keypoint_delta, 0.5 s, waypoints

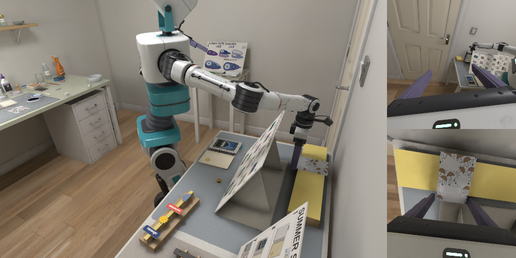R 404 649 853, -4 100 1, -47 -1 -88, 106. L 24 288 1524, 73 36 -59, -47 -37 -80, 128. Base. Camera 704, -3 49 87, 100 6 0

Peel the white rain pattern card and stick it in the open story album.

R499505500494500488507500513 L500500500 B500500500
